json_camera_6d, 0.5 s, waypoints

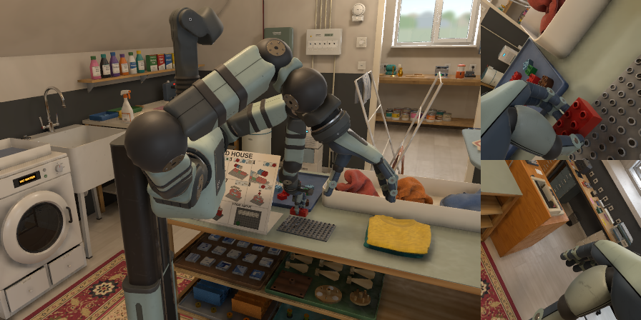R 202 55 648, 2 95 31, 99 2 -12, 81, tips 13 -10 103, 18 89 104, 3 90 105, -11 90 102. L 228 192 1460, 2 95 31, -45 29 -84, 26, tips 13 -18 104, 20 -57 105, 5 -57 105, -8 -36 47. Base. Camera 701, -2 -95 -31
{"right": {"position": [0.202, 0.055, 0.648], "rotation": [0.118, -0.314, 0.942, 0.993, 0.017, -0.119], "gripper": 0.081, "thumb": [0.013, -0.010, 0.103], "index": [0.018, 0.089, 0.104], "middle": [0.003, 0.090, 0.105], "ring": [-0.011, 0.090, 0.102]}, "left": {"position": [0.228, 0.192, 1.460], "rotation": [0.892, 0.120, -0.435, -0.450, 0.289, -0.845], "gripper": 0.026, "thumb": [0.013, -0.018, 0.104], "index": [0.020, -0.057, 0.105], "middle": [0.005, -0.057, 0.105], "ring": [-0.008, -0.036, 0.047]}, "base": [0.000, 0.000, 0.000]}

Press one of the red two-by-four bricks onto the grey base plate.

{"right": {"position": [0.202, 0.055, 0.648], "rotation": [0.118, -0.313, 0.942, 0.993, 0.018, -0.118], "gripper": 0.081, "thumb": [0.013, -0.010, 0.103], "index": [0.018, 0.089, 0.104], "middle": [0.003, 0.090, 0.105], "ring": [-0.011, 0.090, 0.102]}, "left": {"position": [0.229, 0.191, 1.462], "rotation": [0.893, 0.120, -0.434, -0.450, 0.289, -0.845], "gripper": 0.012, "thumb": [0.014, -0.037, 0.099], "index": [0.019, -0.047, 0.102], "middle": [0.005, -0.049, 0.102], "ring": [-0.008, -0.036, 0.047]}, "base": [0.000, 0.000, 0.000]}
